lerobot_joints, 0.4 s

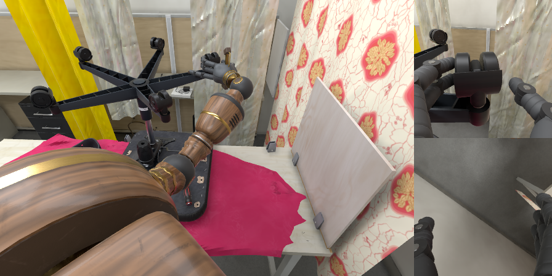R joints -2 147 114 -36 67 104, 434 -371 549, 0 0 -100, 0 100 0, 126, tips 0 -75 145, 23 74 147, 0 74 147, -23 74 147. L joints 41 27 72 -54 -63 149, 706 675 485, 37 93 0, 93 -36 -7, 68, tips 0 44 145, 23 -42 146, 0 -42 146, -23 -103 129. Torso joints 831. Camera 108 63 814, 51 56 -65, 74 -67 0
{"right_j1.pos": -2.4, "right_j2.pos": 146.6, "right_j3.pos": 114.5, "right_j4.pos": -36.4, "right_j5.pos": 67.2, "right_j6.pos": 104.2, "right_grip.pos": 100, "right_thumb_x.pos": 0.0, "right_thumb_y.pos": -75.3, "right_thumb_z.pos": 145.1, "right_index_x.pos": 23.0, "right_index_y.pos": 73.6, "right_index_z.pos": 146.7, "right_middle_x.pos": 0.0, "right_middle_y.pos": 73.6, "right_middle_z.pos": 146.7, "right_ring_x.pos": -23.0, "right_ring_y.pos": 73.6, "right_ring_z.pos": 146.7, "left_j1.pos": 40.8, "left_j2.pos": 26.6, "left_j3.pos": 72.0, "left_j4.pos": -54.5, "left_j5.pos": -62.8, "left_j6.pos": 148.5, "left_grip.pos": 54, "left_thumb_x.pos": 0.0, "left_thumb_y.pos": 43.8, "left_thumb_z.pos": 145.0, "left_index_x.pos": 23.0, "left_index_y.pos": -41.7, "left_index_z.pos": 146.3, "left_middle_x.pos": 0.0, "left_middle_y.pos": -41.8, "left_middle_z.pos": 146.4, "left_ring_x.pos": -23.0, "left_ring_y.pos": -102.8, "left_ring_z.pos": 128.9, "t1.pos": 830.6}

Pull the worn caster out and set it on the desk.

{"right_j1.pos": -2.5, "right_j2.pos": 146.7, "right_j3.pos": 114.5, "right_j4.pos": -36.3, "right_j5.pos": 67.2, "right_j6.pos": 104.2, "right_grip.pos": 100, "right_thumb_x.pos": 0.0, "right_thumb_y.pos": -75.3, "right_thumb_z.pos": 145.1, "right_index_x.pos": 23.0, "right_index_y.pos": 73.6, "right_index_z.pos": 146.8, "right_middle_x.pos": 0.0, "right_middle_y.pos": 73.6, "right_middle_z.pos": 146.8, "right_ring_x.pos": -23.0, "right_ring_y.pos": 73.6, "right_ring_z.pos": 146.8, "left_j1.pos": 41.1, "left_j2.pos": 26.8, "left_j3.pos": 71.5, "left_j4.pos": -54.4, "left_j5.pos": -62.5, "left_j6.pos": 148.6, "left_grip.pos": 54, "left_thumb_x.pos": 0.0, "left_thumb_y.pos": 43.9, "left_thumb_z.pos": 144.7, "left_index_x.pos": 23.0, "left_index_y.pos": -41.5, "left_index_z.pos": 146.4, "left_middle_x.pos": 0.0, "left_middle_y.pos": -41.7, "left_middle_z.pos": 146.5, "left_ring_x.pos": -23.0, "left_ring_y.pos": -102.6, "left_ring_z.pos": 129.1, "t1.pos": 830.6}
